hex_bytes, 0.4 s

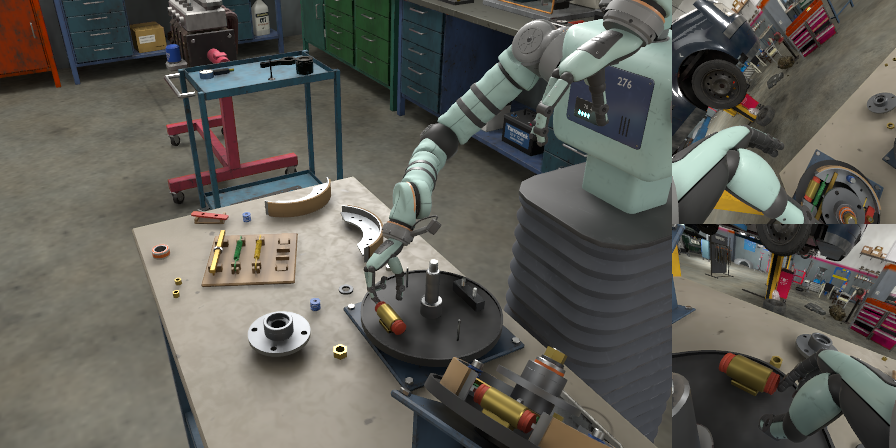R 79 745 958, 17 89 -43, -93 0 -37, 20, tips 13 16 104, 14 60 105, 5 37 62. L 275 286 695, 0 100 -1, 91 0 41, 81, tips 13 10 103, 18 -89 104, 3 -90 105. Base. Camera 814, -2 51 86, 100 3 0

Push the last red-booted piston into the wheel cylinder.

7E17F7718800800800C6C8008008007FB8188038008008007D4804808800800800000800800800800800800800800800800800800
